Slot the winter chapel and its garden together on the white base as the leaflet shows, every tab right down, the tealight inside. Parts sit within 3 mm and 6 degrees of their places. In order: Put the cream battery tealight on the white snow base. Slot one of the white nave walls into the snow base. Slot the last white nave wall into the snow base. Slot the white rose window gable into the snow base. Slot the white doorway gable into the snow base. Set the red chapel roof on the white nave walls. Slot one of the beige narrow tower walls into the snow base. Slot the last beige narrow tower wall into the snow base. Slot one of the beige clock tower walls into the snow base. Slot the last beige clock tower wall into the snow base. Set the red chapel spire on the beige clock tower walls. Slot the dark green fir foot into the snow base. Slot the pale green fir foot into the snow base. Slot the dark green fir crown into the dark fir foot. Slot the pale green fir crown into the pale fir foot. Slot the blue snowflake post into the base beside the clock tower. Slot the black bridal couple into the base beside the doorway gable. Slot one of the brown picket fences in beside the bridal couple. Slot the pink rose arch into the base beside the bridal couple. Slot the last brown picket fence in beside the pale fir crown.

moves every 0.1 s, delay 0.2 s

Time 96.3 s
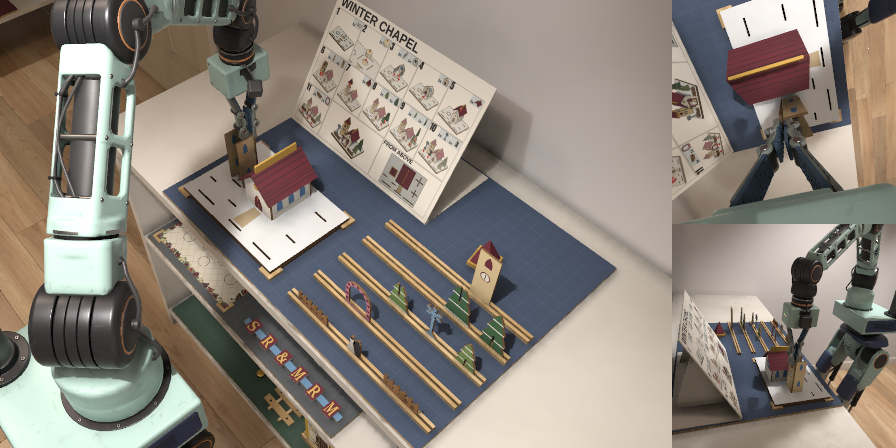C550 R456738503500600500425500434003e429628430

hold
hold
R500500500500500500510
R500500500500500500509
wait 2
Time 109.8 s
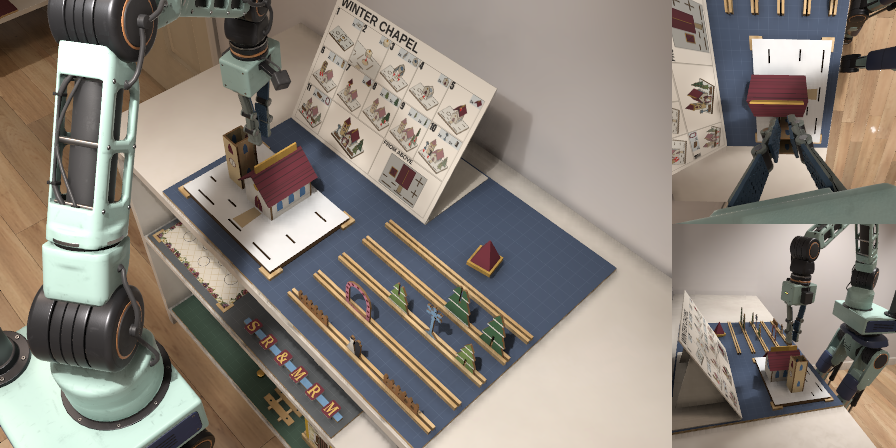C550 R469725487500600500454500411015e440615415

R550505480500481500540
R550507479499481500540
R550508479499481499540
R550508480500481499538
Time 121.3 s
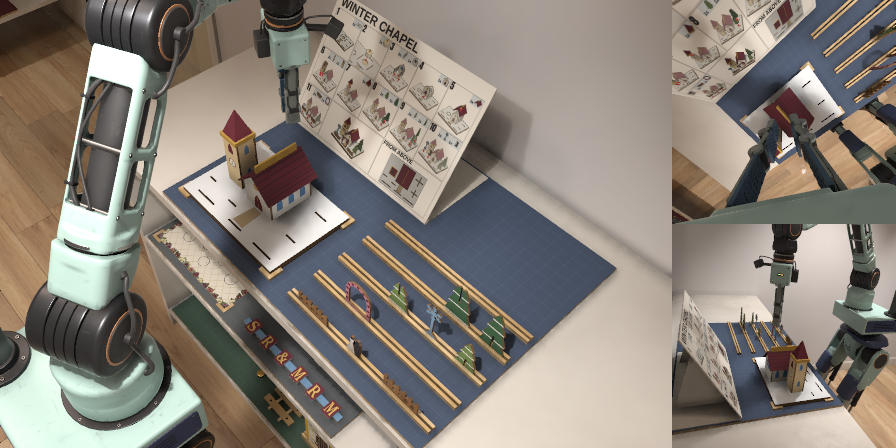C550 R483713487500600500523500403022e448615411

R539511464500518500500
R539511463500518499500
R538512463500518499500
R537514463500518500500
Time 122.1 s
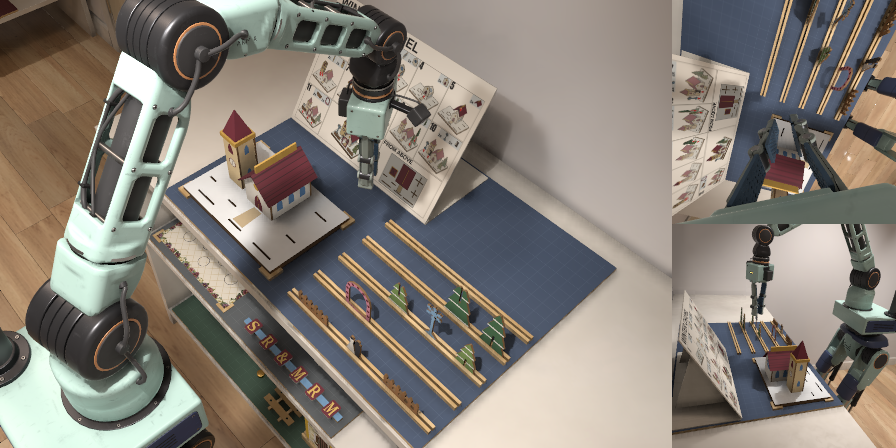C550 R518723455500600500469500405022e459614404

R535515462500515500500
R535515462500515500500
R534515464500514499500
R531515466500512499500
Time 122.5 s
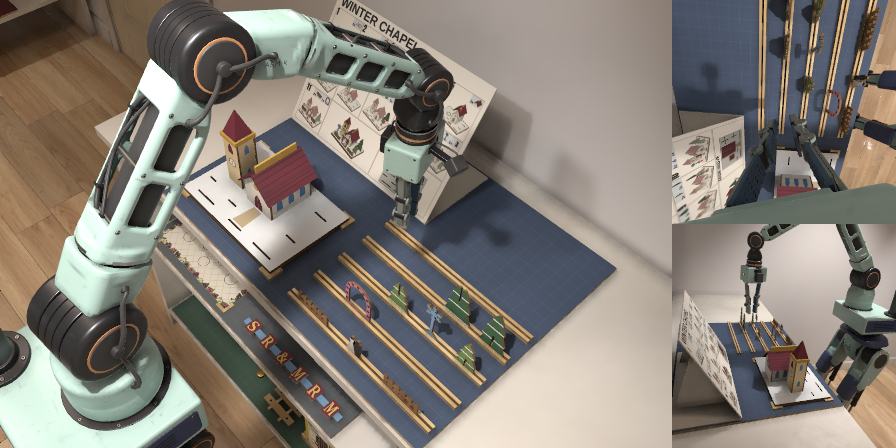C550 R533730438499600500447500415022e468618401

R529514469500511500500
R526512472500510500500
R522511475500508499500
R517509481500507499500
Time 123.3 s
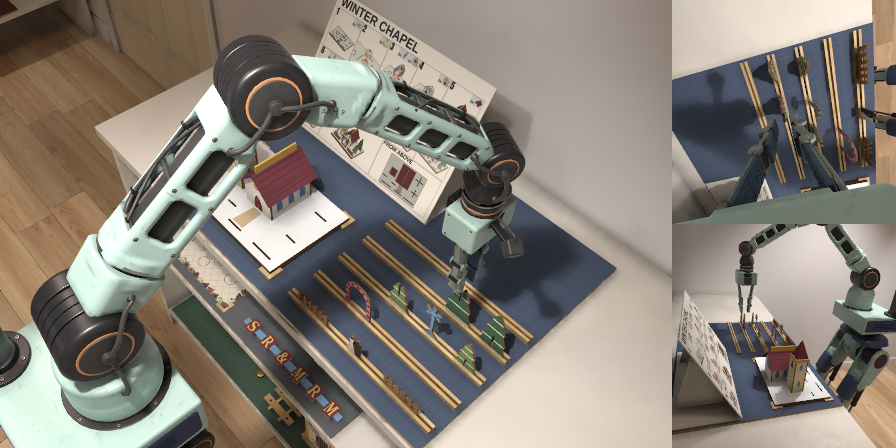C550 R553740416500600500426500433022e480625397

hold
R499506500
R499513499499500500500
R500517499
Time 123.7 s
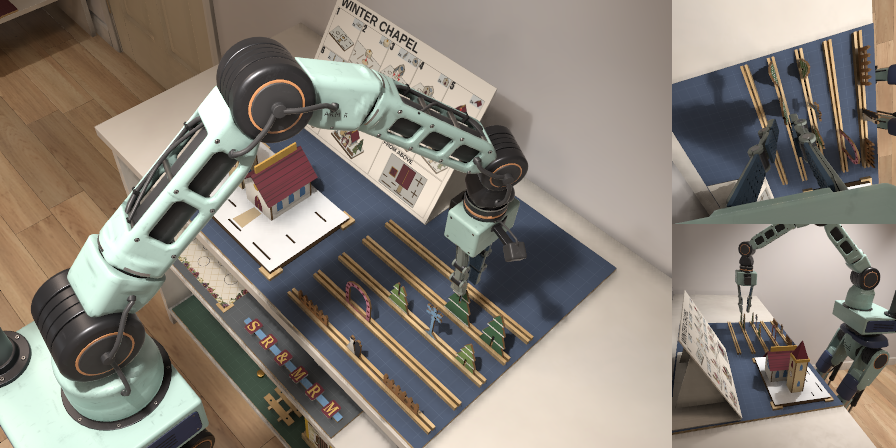C550 R553740416500600500425500433022e481626398

R500517500
R499513500
R500508500
hold
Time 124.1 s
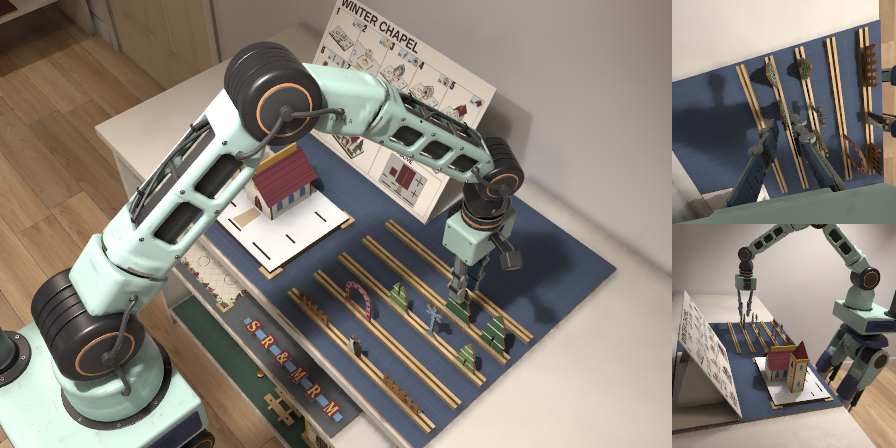C550 R553747416500600499425499433022e483629399

R500501500
R499500500500500500478
hold
R500500500
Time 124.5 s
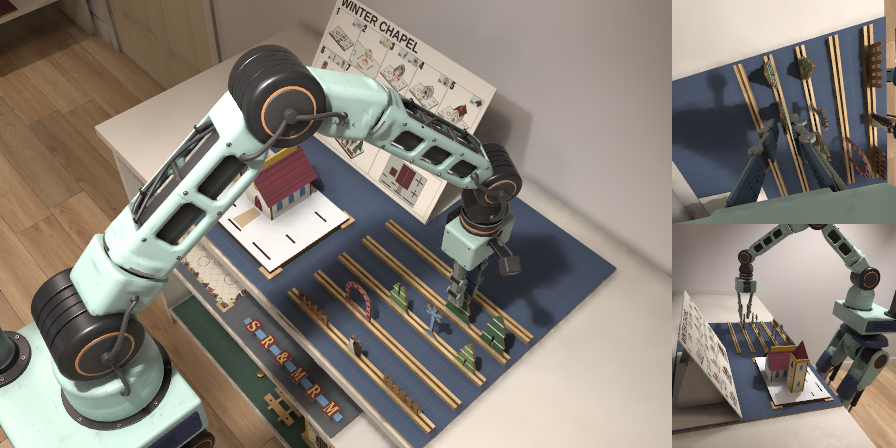C550 R553748416500600499425499433022e483629399

hold
hold
hold
R500499500
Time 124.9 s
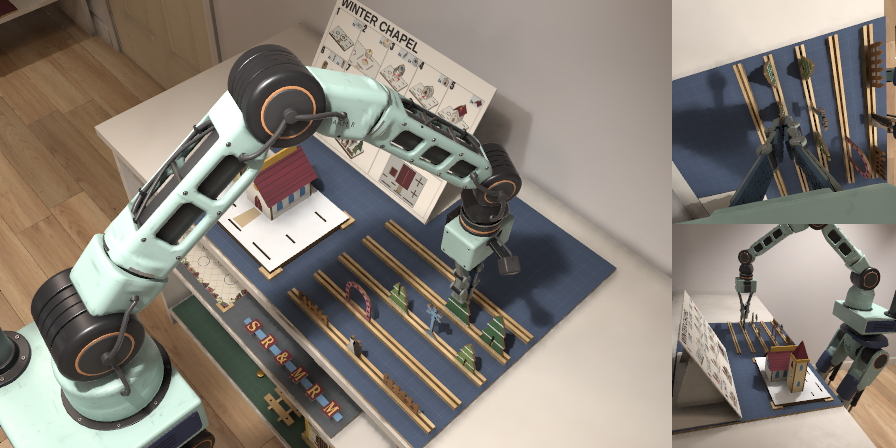C550 R553748416500600499425499433003e483629399

R500491500
R501483499
R500479500
R498480502
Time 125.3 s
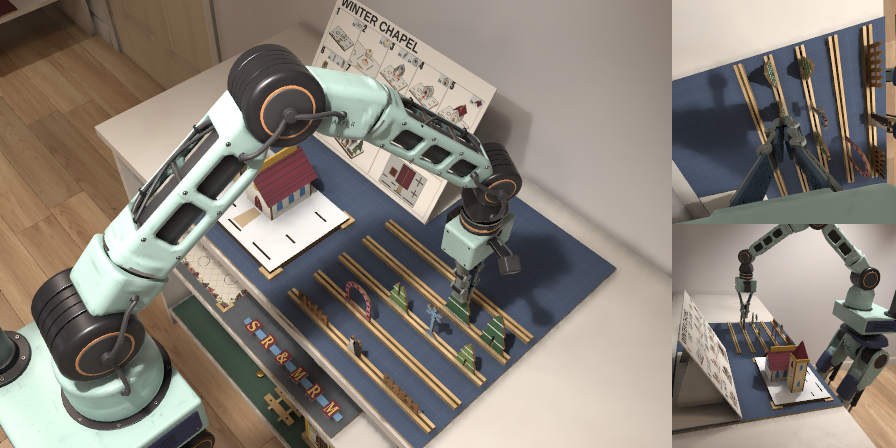C550 R553746416500600499425499433003e482627398

R492483508
R484485515
R476489523
R470492528
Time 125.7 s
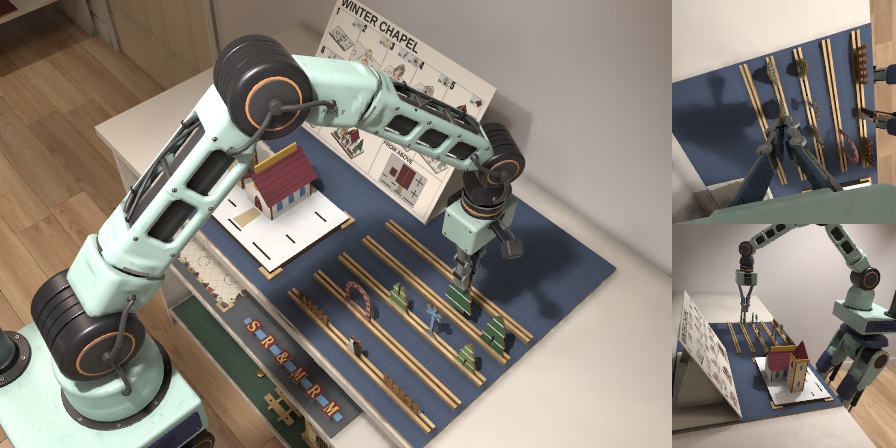C550 R551738418500600500425500433003e477623398

R466495532
R463497535
R461498537
R460500537
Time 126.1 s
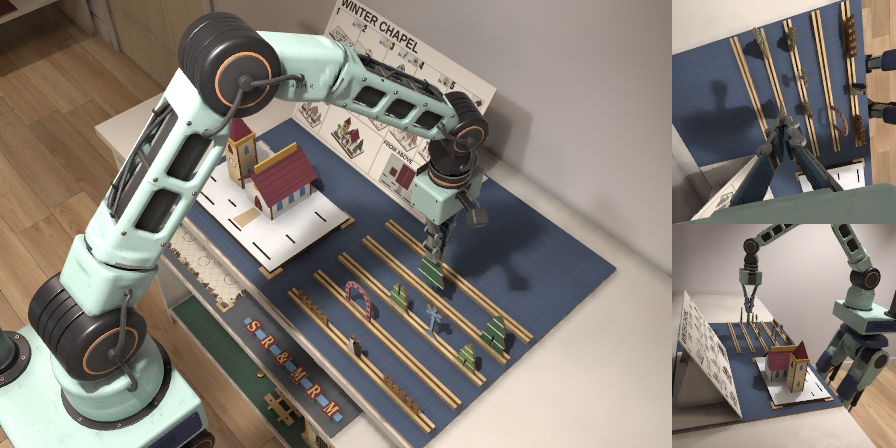C550 R537734431500600500425500434003e467618403

R460501537
R460503537
R460504537
R461505537
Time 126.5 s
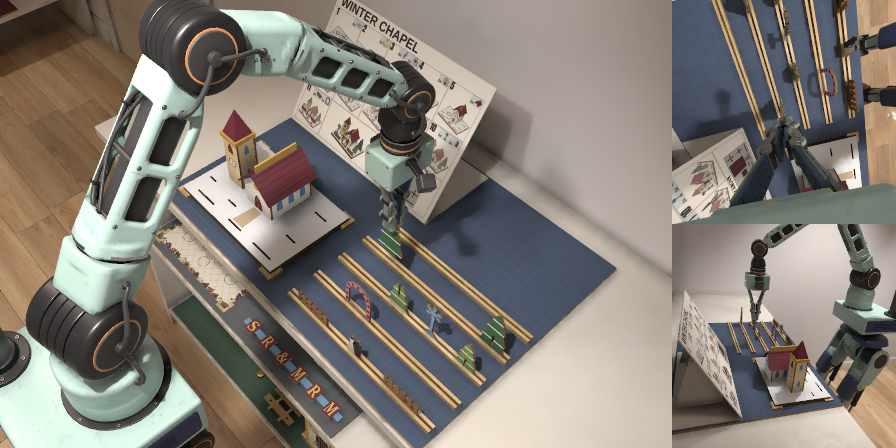C550 R520735447500600499425500433003e458617408

R463507535
R465508532
R468508529501500500500
R474508524
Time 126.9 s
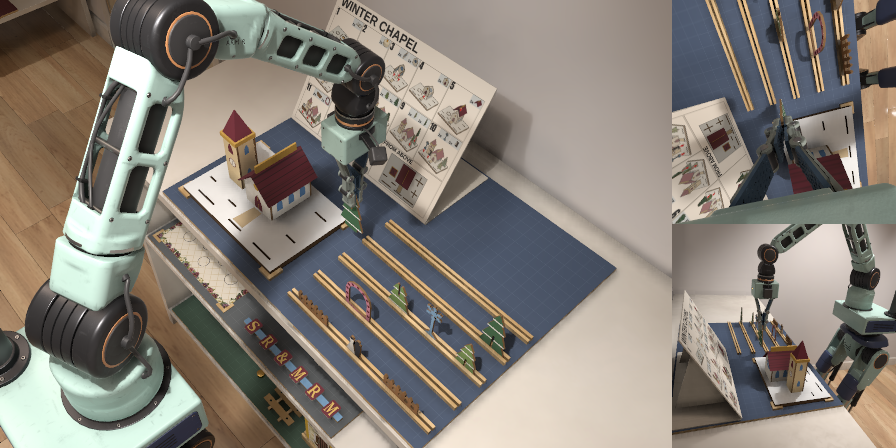C550 R503737463500600499425499434003e450618414

R481508517
R489507511
R495505505
R498503501
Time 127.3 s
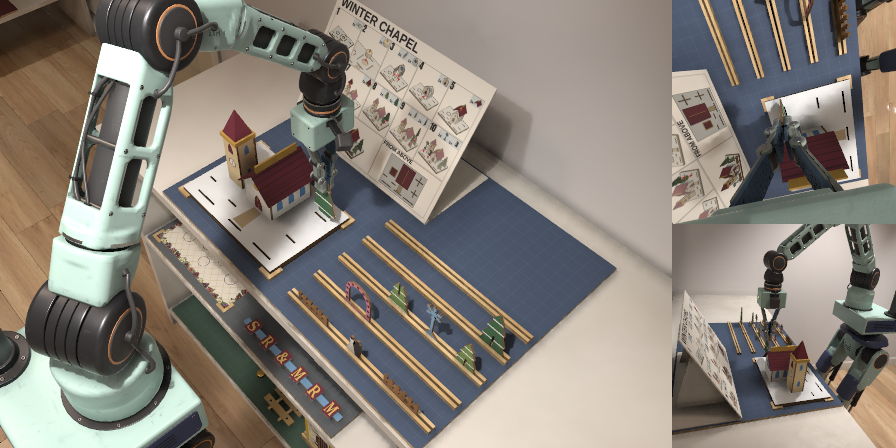C550 R493741472500600500425500434003e447620418

hold
hold
R501500500
hold
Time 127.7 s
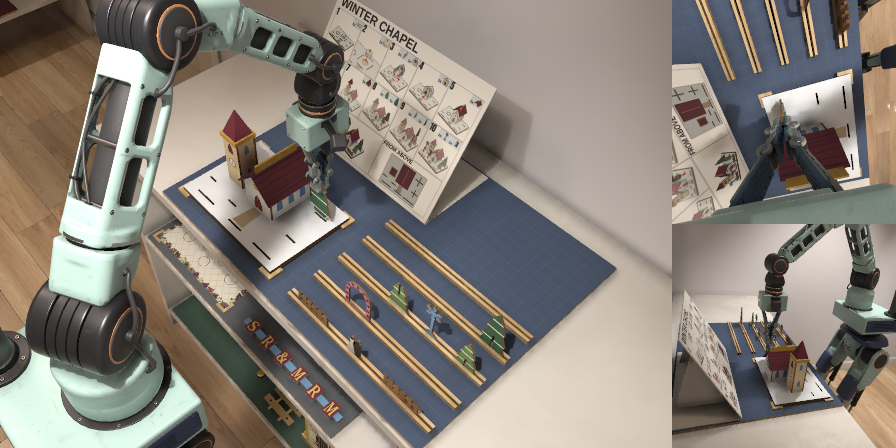C550 R492742473500600500425500434003e447620419

hold
R500502500
R500504499
R500505499
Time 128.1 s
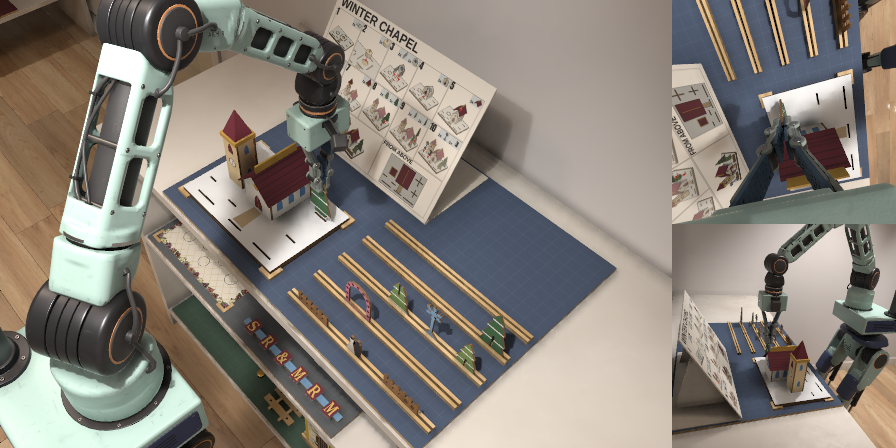C550 R492742473500600500425500434003e447620419

R500506500
R500506500
R500505500
R500505500
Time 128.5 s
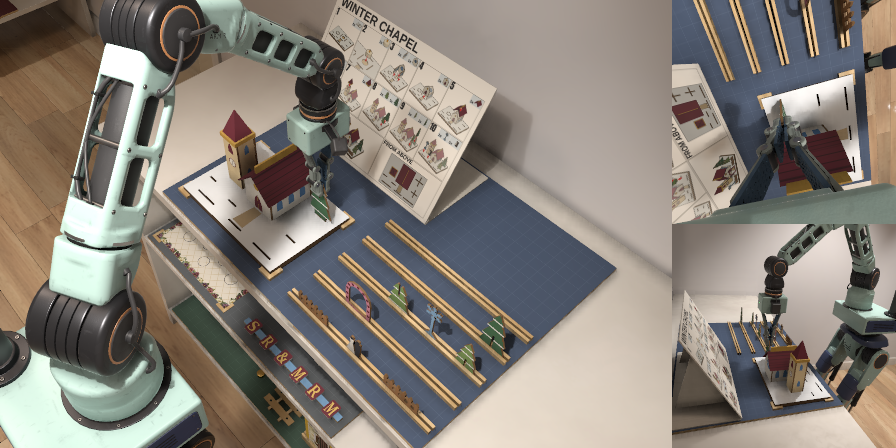C550 R492745473500600500425500433003e447621420

R500506500
R500506500
R500505500
R500505500
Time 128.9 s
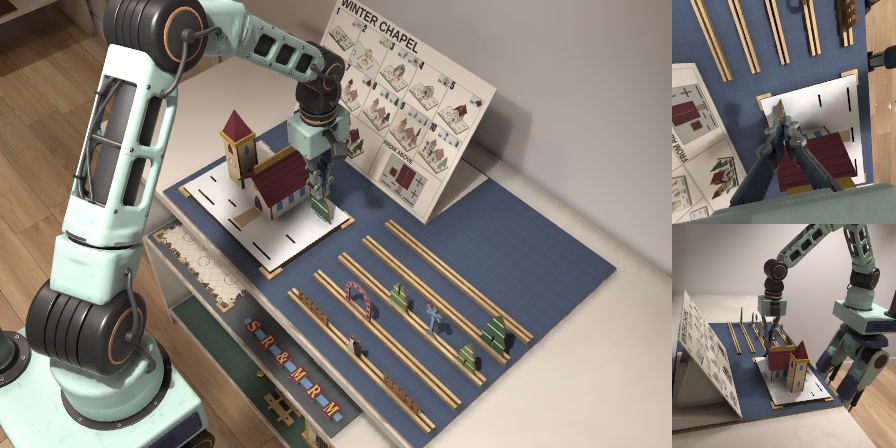C550 R492747473500600500425500434003e448622421

R500506500
R500500500
hold
hold
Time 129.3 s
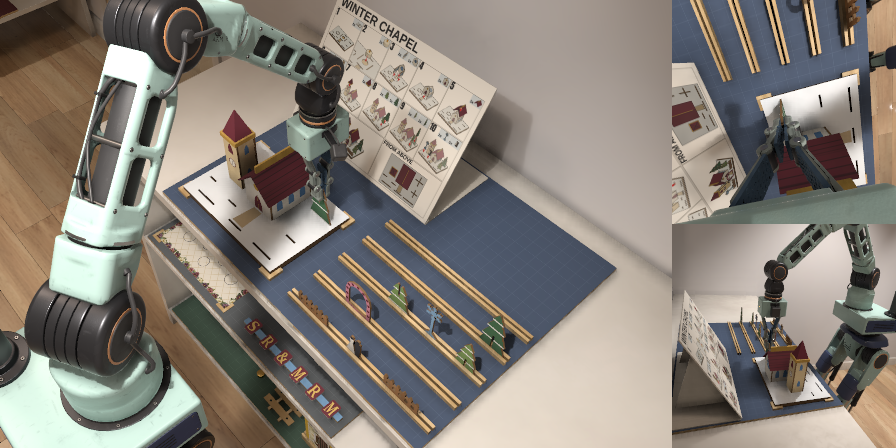C550 R492747473500600500425500433003e448623421

hold
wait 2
R500500500500500500510
R500500500500500500509
hold
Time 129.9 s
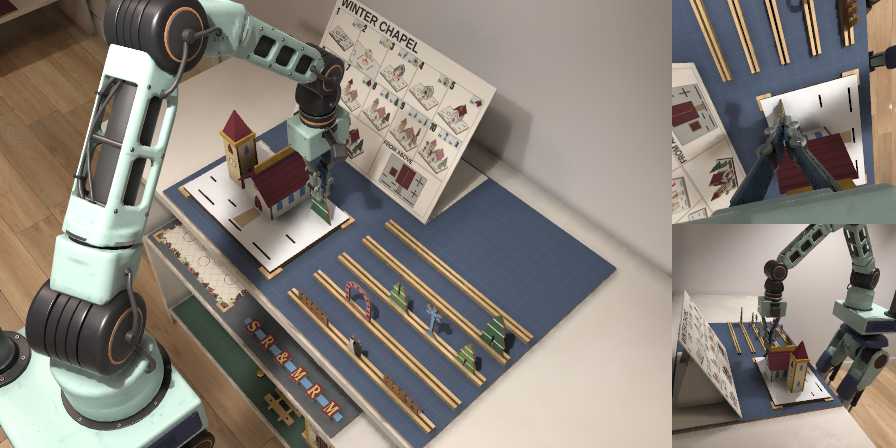C550 R492747473500600500425500433005e448623421

hold
R500497500
R499489501
R499481501
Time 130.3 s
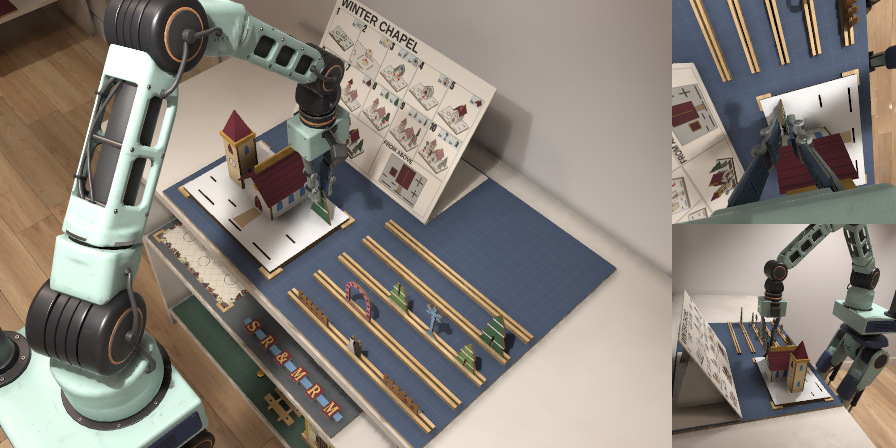C550 R492747473500600500425500433015e448622421

R501478499
R504481495500500500507
R508485488
R514489479
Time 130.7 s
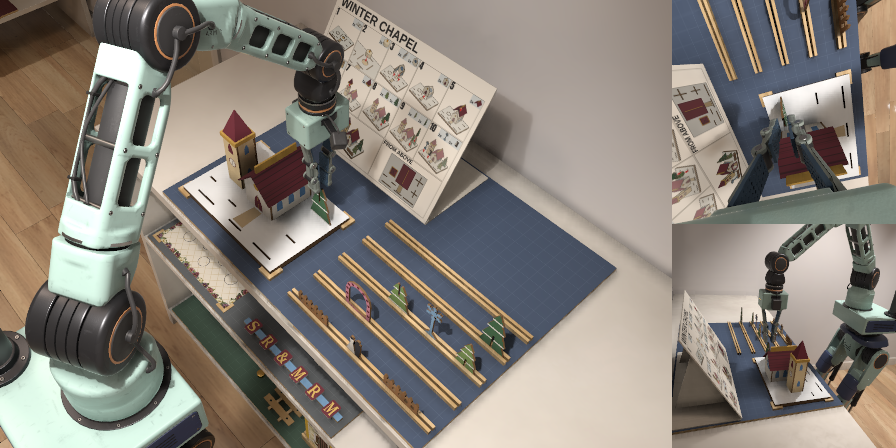C550 R492738472500600500425500433015e446619417

R521493470
R525498463
R528503459
R530506456499500500500
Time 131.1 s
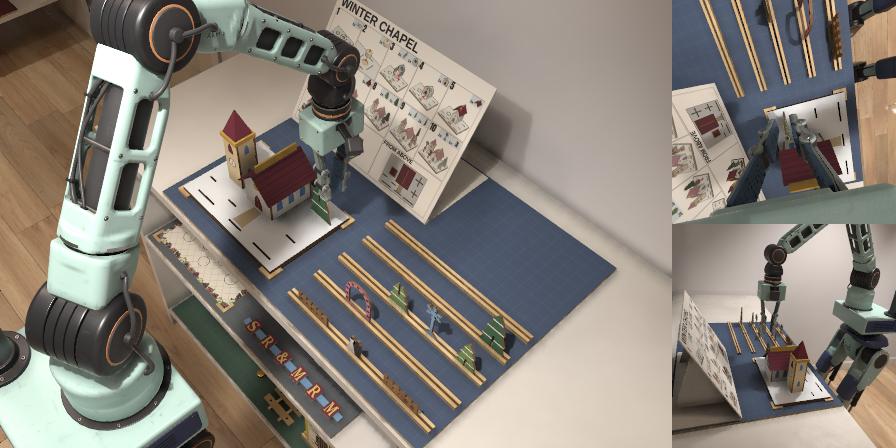C550 R501735460500600500425500433022e449615410

R531508455
R531510455
R531512456
R529512460
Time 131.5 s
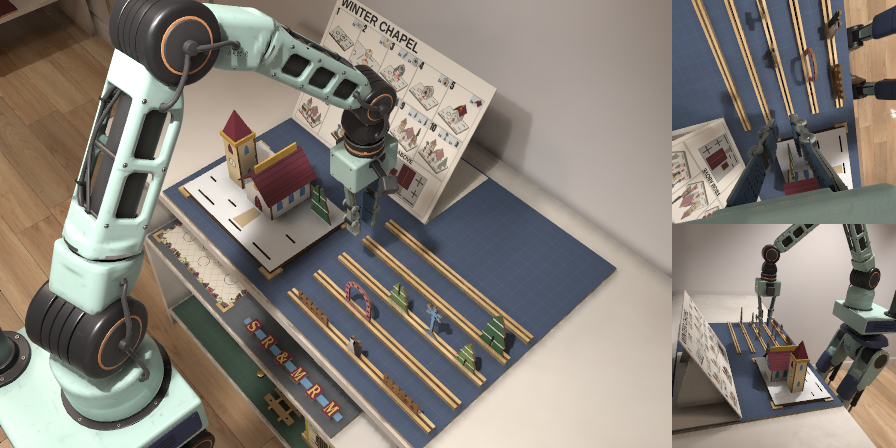C550 R514739440500600500425500434022e456614404

R526512464
R522511471
R515509480
R509506488
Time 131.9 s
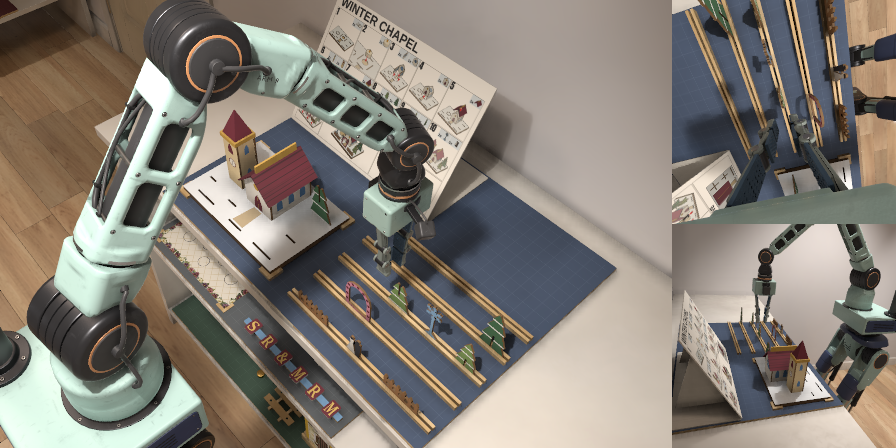C550 R526744425500600500425500433022e465616401

hold
R501500499
hold
hold
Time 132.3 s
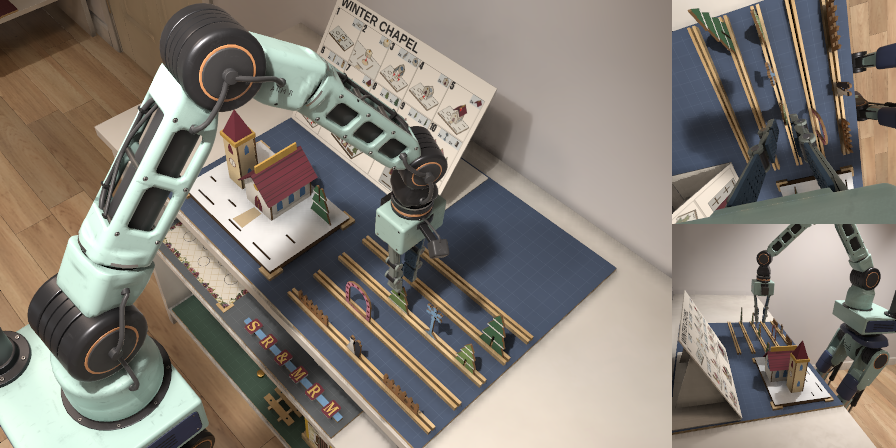C550 R528745422500600500425500433022e467617400

R500506500
R500512500
R500516500
R499516500501500500500
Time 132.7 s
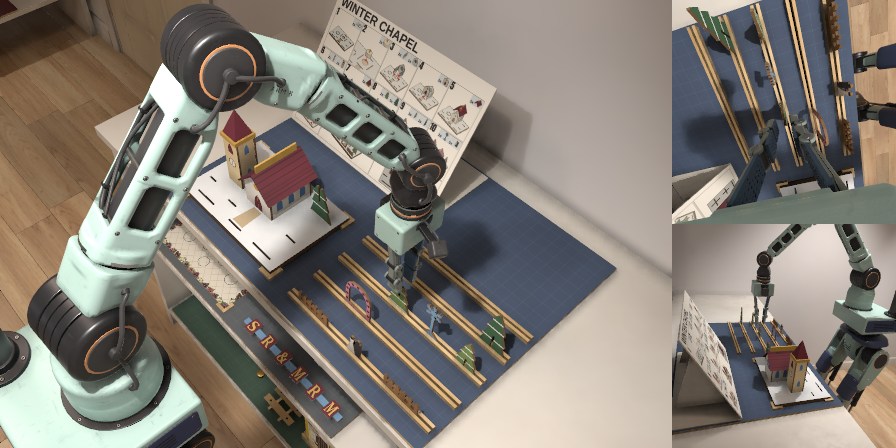C550 R528748422500600500425500433022e468618401

R499512500
R499507499
R500503500
hold
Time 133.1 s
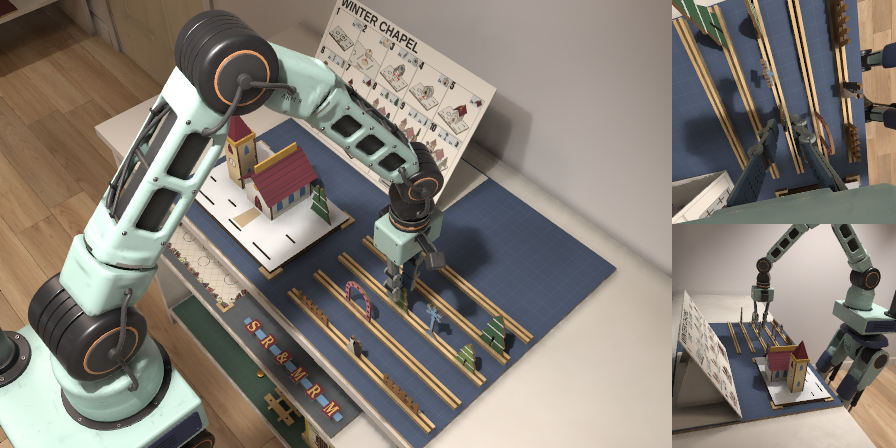C550 R528753422500600500425500433022e470620402

hold
R500499500500500500478
hold
hold
hold
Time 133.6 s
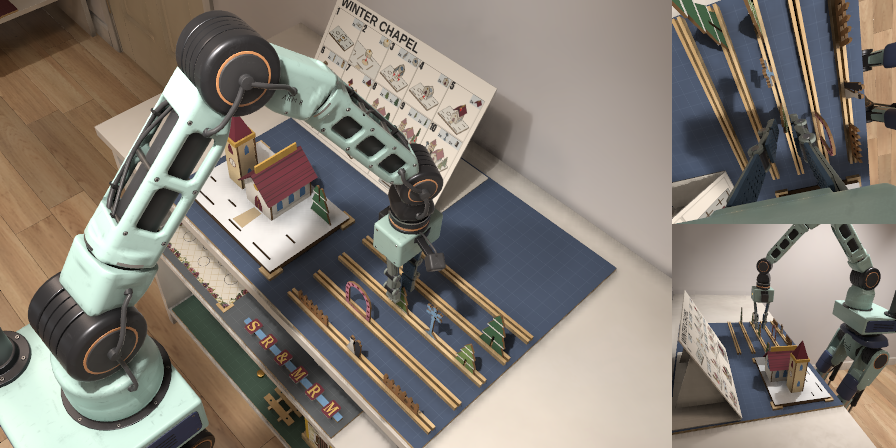C550 R528753422500600500425500433020e470620402

hold
hold
R500499500
R501491499
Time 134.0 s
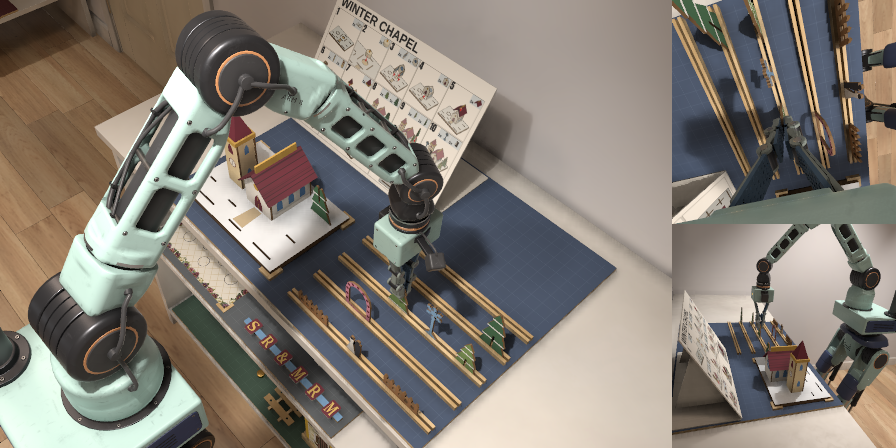C550 R528753422500600500425500433003e470620402

R501481499
R498477501
R494479504
R487483510
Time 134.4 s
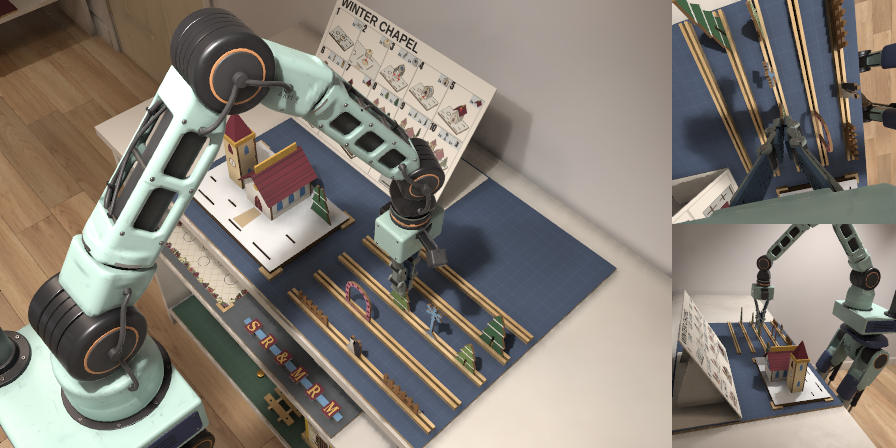C550 R528748421500600501425501433003e467617400

R480486515
R472490521
R465494526
R461497529
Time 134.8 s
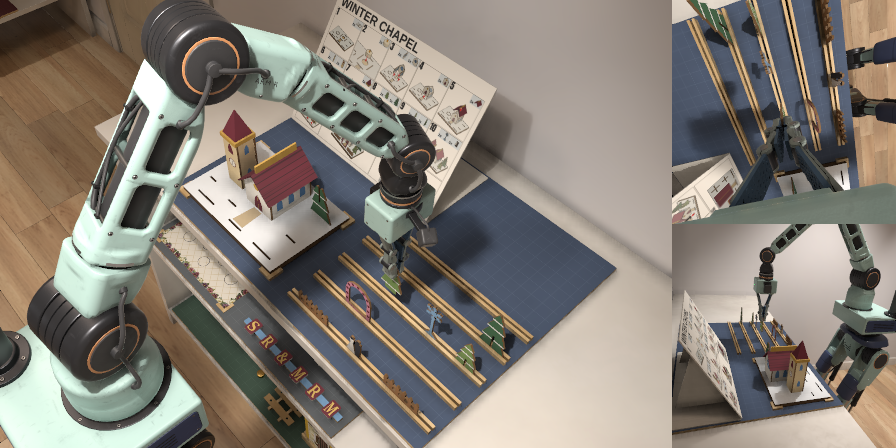C550 R521741426501600501425501434003e459612400

R459500531
R457503533
R457506532
R459507531
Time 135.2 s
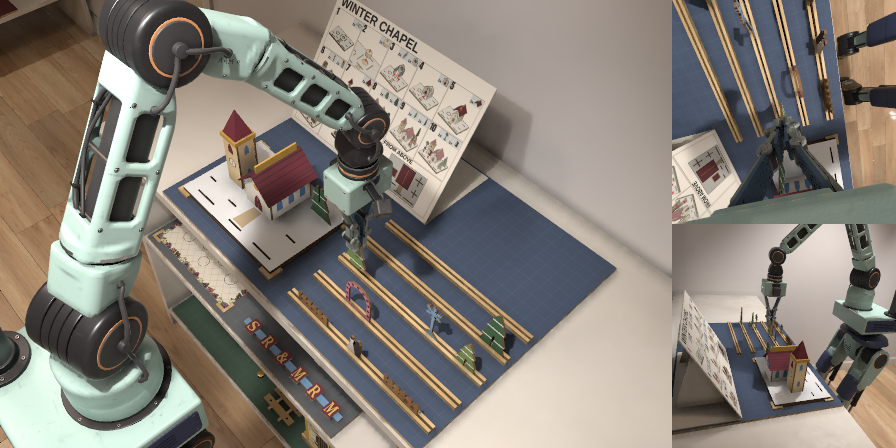C550 R504740440501600500425501434003e450610403

R462508529
R466509525
R471509521
R479508516
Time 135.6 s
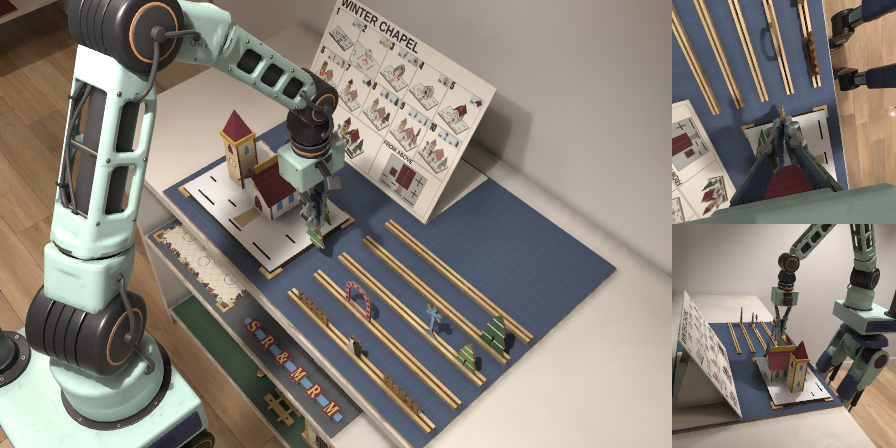C550 R486743453500600500425500434003e442611409

R487506510
R494505505
R498503501
hold
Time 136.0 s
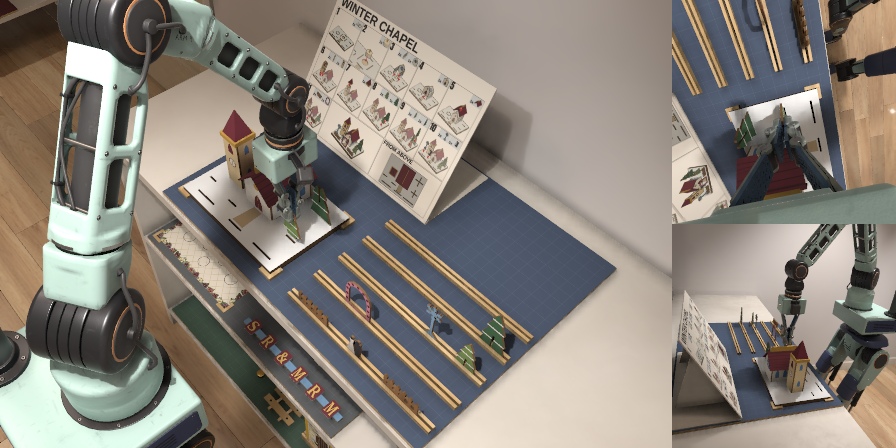C550 R478746459500600500425500433003e440613412

hold
R501500500
hold
hold
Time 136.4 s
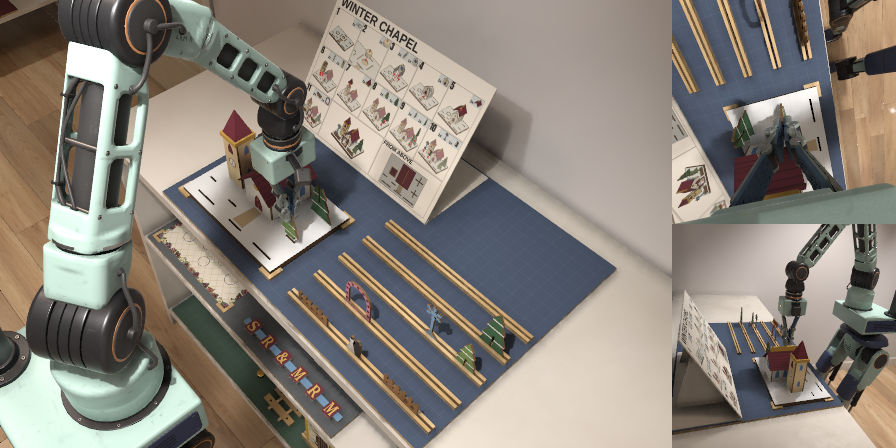C550 R478747459500600501425500433003e440613412

hold
R499501500499500500500
R499503500
R499505500
R500506500
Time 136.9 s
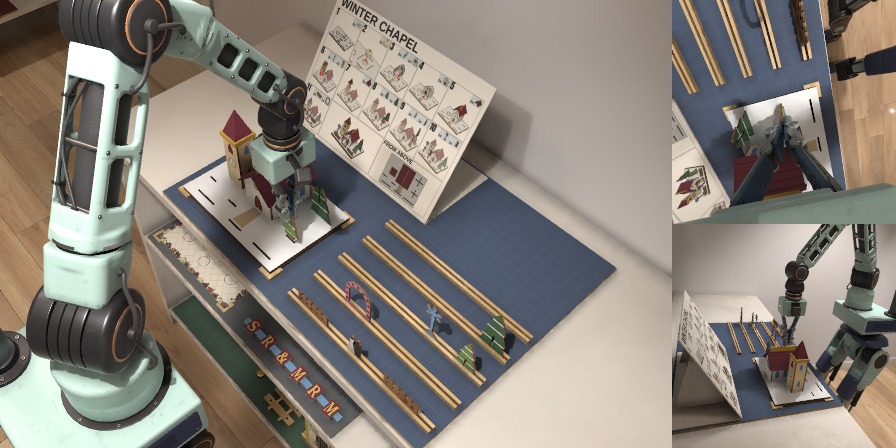C550 R478747459500600500425500434003e440614413

R500506499
R500505500
R500505500
R499505500
